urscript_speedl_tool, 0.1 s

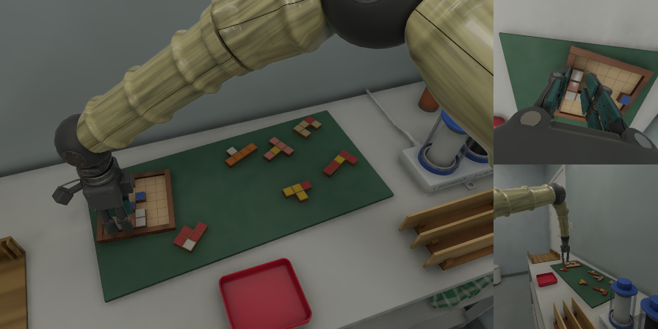R -256 675 415, -1 100 0, -20 0 98, 31. Camera 735, 1 77 64, 100 -1 0

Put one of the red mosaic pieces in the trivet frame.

speedl(in_tool([-0.096, 0.017, -0.033, 0.00, 0.00, -0.09]), a=5)
rq_move(185)
